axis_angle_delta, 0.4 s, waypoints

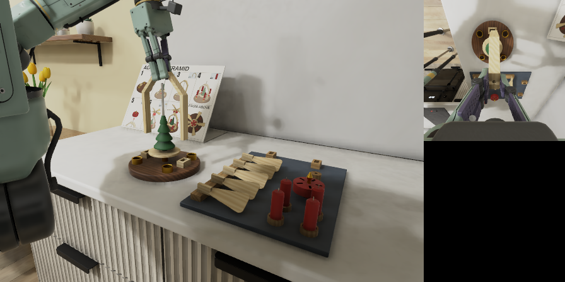R 662 60 249, -3 -24 -97, 99 -15 0, 19. Base. Camera 101 -291 268, 89 35 -28, 37 -93 2

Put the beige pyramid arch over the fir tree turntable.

position: -0.4 0.0 -0.2; rotation: -0.09 0.48 -0.88 0.2; gripper: 0.0
base: 0.0 0.0 0.0
